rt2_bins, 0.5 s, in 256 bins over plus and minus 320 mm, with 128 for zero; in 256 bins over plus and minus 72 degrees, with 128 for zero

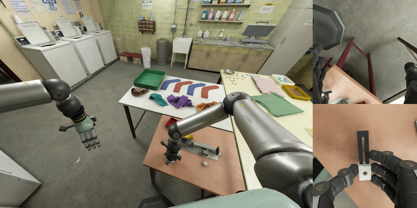R 376 -154 902, 3 -4 -100, 63 -77 4, 16, tips 0 -18 144, 23 15 146, 0 16 147, -23 15 146. L 497 284 1132, 1 -1 -100, 97 26 1, 126, tips 0 76 145, 23 -74 147, 0 -74 147, -23 -74 147. Base. Camera 138 -12 1655, 72 -12 -69, -16 -99 0

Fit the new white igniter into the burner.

0 128 108 136 127 128 76 252 128 128 128 128 128 128 128 128 128 128 128 128 128 128 128 128 128 128 0 128 128 128 128 128 128 128 128 128 128 128 128 128 128 128
